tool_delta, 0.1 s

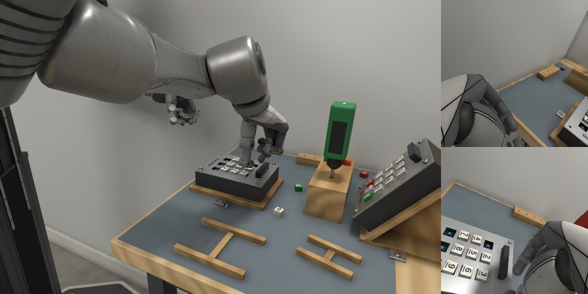R 75 255 558, -8 100 3, 71 4 70, 11, tips 17 32 123, 18 70 124, 7 47 75, -11 44 67. L -95 250 818, 32 69 -65, -85 -9 -52, 3, tips 17 -36 122, 18 -65 124, 7 -47 81, -11 -44 71. Base. Camera 1230, 0 36 93, 100 -1 0

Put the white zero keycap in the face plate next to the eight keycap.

R446503520483507510501t500500500i500500500m499500505r500499504 L500500500500500500501t500501500i500500500m500500500r500500501 B500500500
